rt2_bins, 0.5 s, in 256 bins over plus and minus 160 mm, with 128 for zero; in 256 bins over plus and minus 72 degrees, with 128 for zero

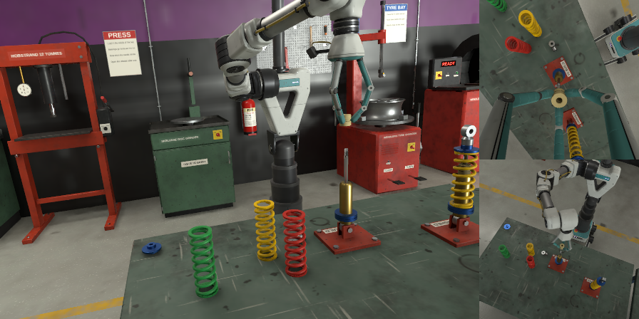R 669 -107 346, 0 0 -100, -50 87 0, 22, tips 0 -17 199, 15 9 199, -15 8 199. Base. Camera 1388 -584 470, -94 24 -25, 27 96 -8

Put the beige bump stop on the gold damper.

0 129 129 85 128 128 128 246 128 128 128 128 128 128 128 128 128 128 128 128
